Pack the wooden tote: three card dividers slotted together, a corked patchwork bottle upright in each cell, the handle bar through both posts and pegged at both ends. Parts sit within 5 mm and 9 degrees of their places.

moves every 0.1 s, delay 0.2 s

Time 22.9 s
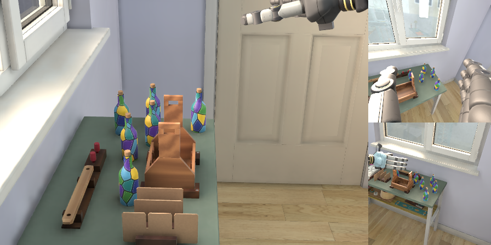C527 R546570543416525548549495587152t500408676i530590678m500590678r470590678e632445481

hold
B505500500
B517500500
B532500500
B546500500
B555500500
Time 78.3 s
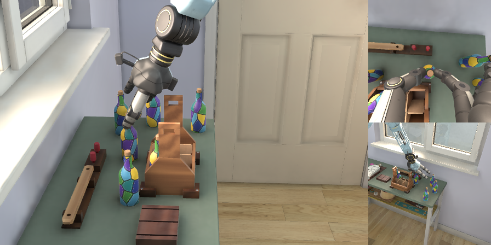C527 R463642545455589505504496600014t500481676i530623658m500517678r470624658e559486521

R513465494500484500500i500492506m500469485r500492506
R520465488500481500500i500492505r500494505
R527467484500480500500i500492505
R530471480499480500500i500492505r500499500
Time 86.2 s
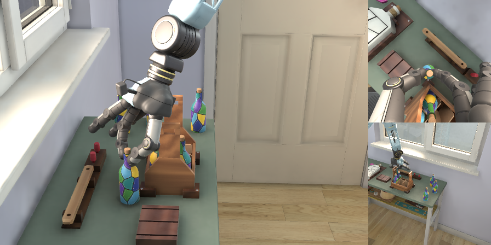C527 R467640495462589474438497579012t500480675i530617663m500515677r470617663e561485522

R497469526i500492505r500492505
R501466536i500492505r500493504
R507468542i500492504r500493504
R515475546
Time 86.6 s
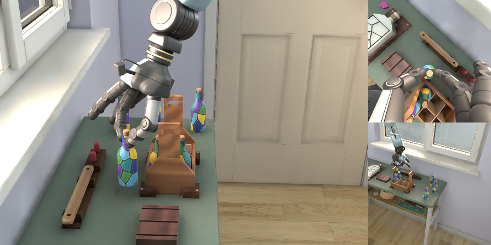C527 R466630501462589474438496579012t500480675i530607670m500515677r470607670e565479520

R523482547t500519492i500496502r500495502
R529490545i500495502
R532496543r500496501
R530500537r500496502
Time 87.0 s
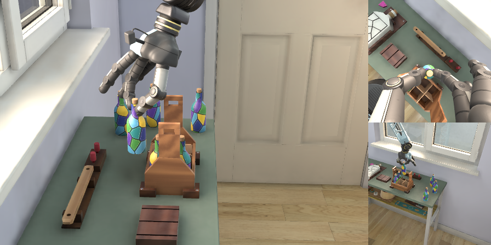C527 R472619519462589474438496579012t500480675i530599674m500515677r470600674e576473526

R524503530
R514504517
R506503507
hold
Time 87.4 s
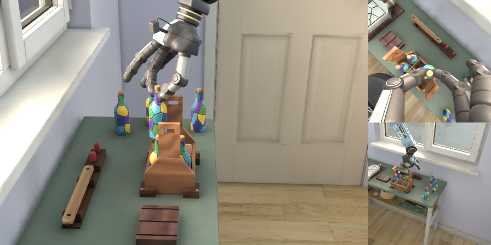C527 R484619535462589474438496579012t500480675i530595676m500515677r470595676e586472534

hold
R500500500
R500504502501500500500
R500510503
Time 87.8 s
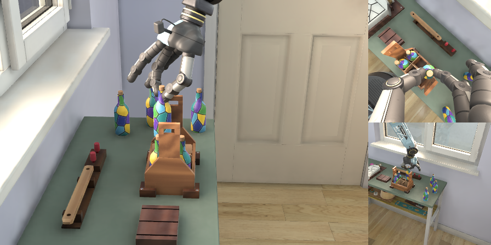C527 R485620536462589474438497579012t500480675i530595676m500515677r470594677e587472536

R500517502
R500523501
R500528500
R500530500
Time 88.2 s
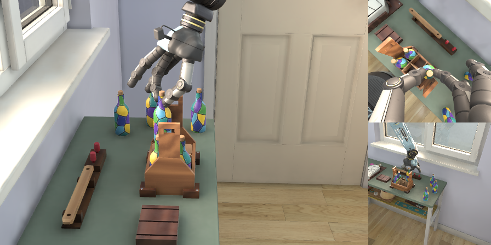C527 R485625537462589475438496578012t500480675i530595676m500515677r470594677e585475537

R500529500
R500525500
R500518500
R500511500
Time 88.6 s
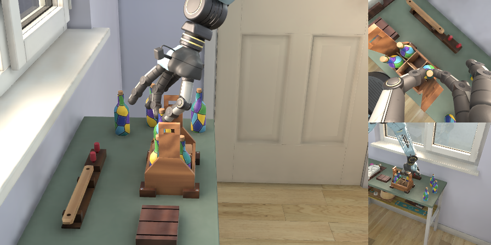C527 R485637537463589475438496578012t500480675i530595676m500515677r470594677e581483543

hold
hold
R500501500
hold
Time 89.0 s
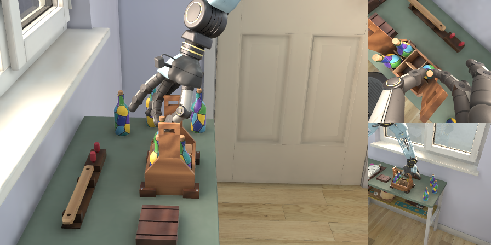C527 R485641537462589475438496578012t500480675i530595676m500515677r470594677e580487545

Rt500515494m500477490
R500500500500500501500t500505498m500492497
Rt500499500m500500501
Rm500501500
Rt500499500
Rm500500499
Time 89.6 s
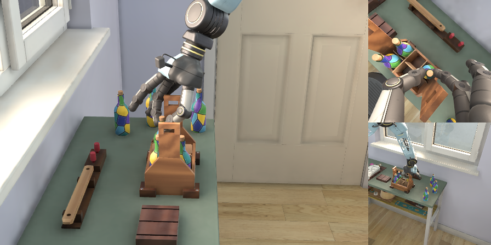C527 R485641538461589475438495578015t500479675i530595676m500517678r470594677e580487546

Rt500497500m500502500
Rt500493500i500510495m500508500r500510495
Rt500491500i500519489m500509500r500517491
Rt500495500i500520488m500506500r500517490
R500498500t500499500i500518488r500516489
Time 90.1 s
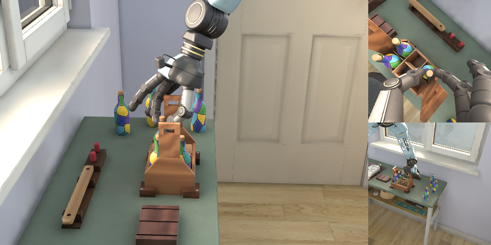C527 R485641537462589475438495578024t500474675i530600674m500522678r470600674e580487546

R500490500i500511492r500514490
R500481500i500508494r500511491
R499476500501502499500
R497477501500504499500r500503497
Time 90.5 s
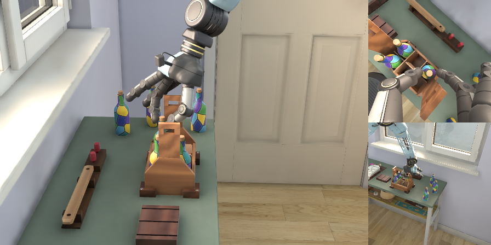C527 R485639537461589475438495578031t500471675i530621660m500526678r470620661e581486545

R491477505500508500500i500501499
R486477512500512501500
R481479518500515501500
R478484523499518501500
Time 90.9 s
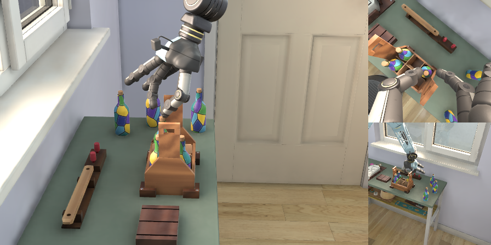C527 R483629539460589479445495583031t500472675i530624657m500526678r470624657e582479539

R476491531499519501500
R476497535500519502500
R475503538500519502500
R476507541500519501500
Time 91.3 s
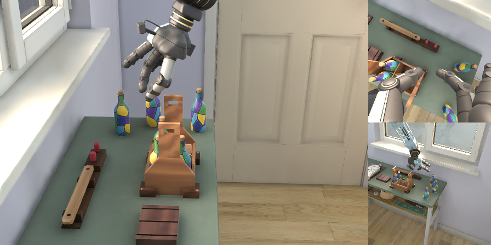C527 R473623550454588488467496594031t500472675i530625657m500526678r470624657e579476534

R476510543500519501500
R475512543501519501500
R476513544501519502500
R477513542501518502500
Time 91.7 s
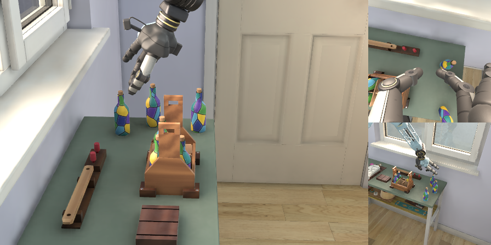C527 R463626567452588500494497600031t500472675i530625657m500526678r470624657e571482531

R482512535501515501500
R486508524501511501500
R493504512501507501500
hold
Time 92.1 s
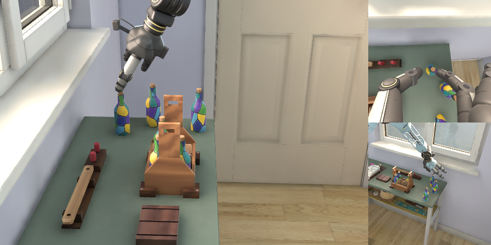C527 R455631583452587511516497599031t500472675i530625657m500526678r470624657e560492529

R500500501
hold
R500501500
R500507500
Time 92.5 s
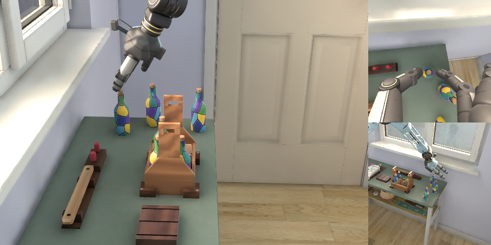C527 R453631585452586514521496598031t500472675i530625657m500526678r470624657e558494527

R500514500
R500520500
R500521500m500499500
R501518499t500503500m500496500
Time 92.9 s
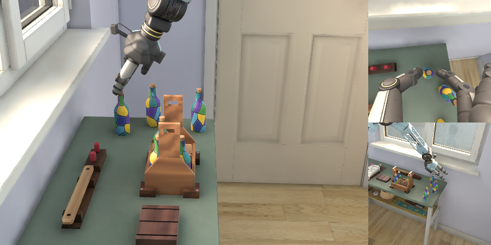C527 R453635585452586514521496598031t500472675i530625657m500526678r470624657e557495528

R500514499
R500509499t500503500m500496500
Rt500503500m500496500
Rt500503500m500496500
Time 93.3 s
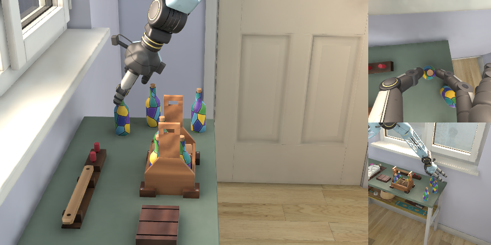C527 R453642585452586514521496598025t500474675i530625657m500522678r470624657e556500531

Rt500503501m500496500
Rt500503501m500496500
Rt500504500m500495500
Rt500505500m500501500
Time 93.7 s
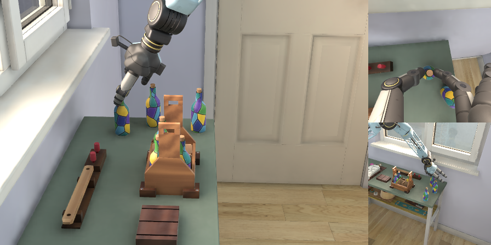C527 R453642585452586514521496598018t500477676i530625657m500518678r470624657e556501531

Rt500507498i500498502m500489496r500498502
Rt500513494i500493506m500477489r500494505
Rt500519491m500468483r500493506
R500498500i500492506m500469484r500492506
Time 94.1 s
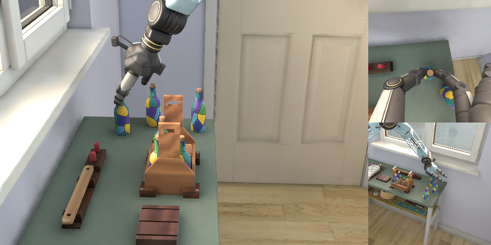C527 R453642585452586514521496598014t500480676i530624658m500517678r470623658e556501531

R500491500t500519492i500492506r500492506
R501483499i500492506r500492506
R502478494500502500500i500492505m500469485r500492505
R503477487500505499500i500492505r500492505
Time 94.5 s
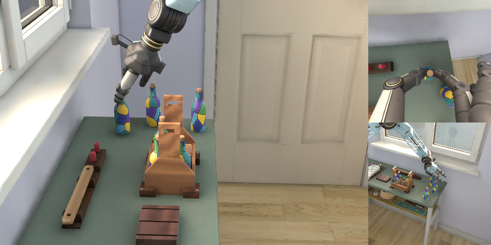C527 R453640585451586514521496598012t500481675i530614666m500516677r470614665e556500531

R505476474500510499500i500492505r500492505
R509474463500514500500i500492505r500492505
R511476459500515500500r500492504e495468445
R511479461500514499500e494474444
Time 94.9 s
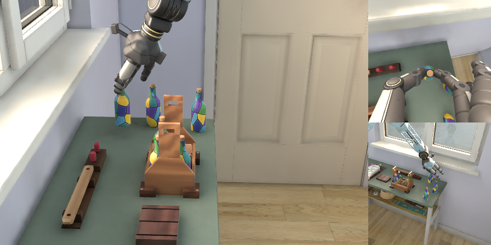C527 R455631578453587518530497595012t500481675i530604672m500516677r470604672e555491522

R511483463500514499500i500499500r500495502e493479443
R510484465501513499500e494483442
R511486466501513499500e494487443
R510488468500513499500i500497501r500498501
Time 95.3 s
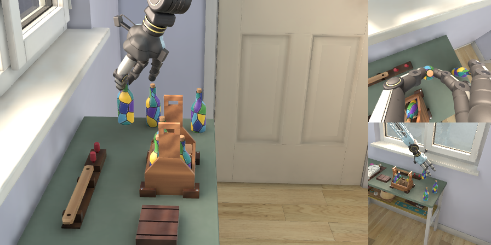C527 R460623562457586527549497587012t500481675i530599675m500516677r470597675e554480501

R510488468500512499500
R511489467500512499500i500496501e497495442
R512490467501513500500e500497444
R514492467501513500500e501499444
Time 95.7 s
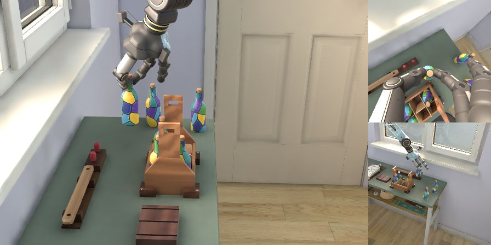C527 R464617549463587533563497578012t500481675i530597675m500516677r470595676e553475479

R515493466501513499500e502501443
R517494465500514499500e504502444
R524500463500515499500e506504445
R530506463500516499500e507505448
